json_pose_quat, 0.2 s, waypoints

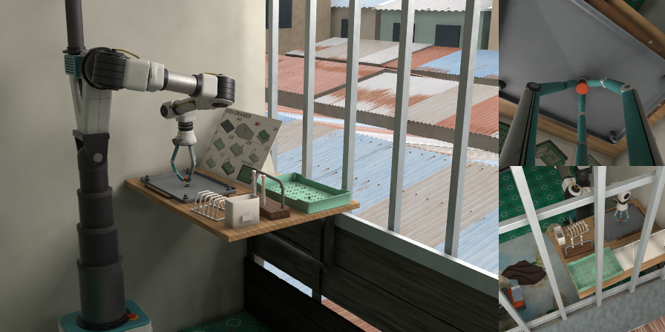R 428 181 38, 0 0 -100, -9 100 0, 19, tips 0 -15 199, 14 8 199, -14 8 199. Base. Camera -585 -2058 751, 49 83 -26, 86 -50 0
{"arm": {"position": [0.428, 0.181, 0.038], "rotation": [0.002, -0.044, 0.999, 0.000], "gripper": 0.019, "thumb": [0.000, -0.015, 0.199], "index": [0.014, 0.008, 0.199], "middle": [-0.014, 0.008, 0.199]}, "base": [0.000, 0.000, 0.000]}

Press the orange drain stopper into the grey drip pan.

{"arm": {"position": [0.427, 0.180, 0.026], "gripper": 0.004, "thumb": [0.000, -0.005, 0.196], "index": [0.001, 0.001, 0.194], "middle": [-0.001, 0.001, 0.194]}}
